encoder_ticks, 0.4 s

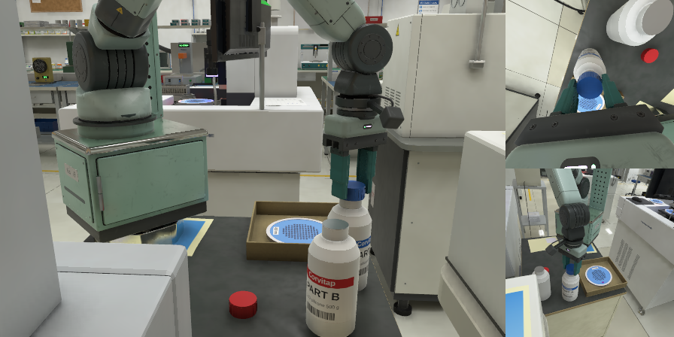R joints 2 46 41 105 -42 45 -109, 429 187 180, 0 0 -100, -18 -98 0, 44. Camera 829 -372 410, -73 62 -28, 65 76 -1
2075,2575,2512,3239,1573,2564,804,44

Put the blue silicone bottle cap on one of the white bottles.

2066,2592,2495,3242,1557,2543,815,34
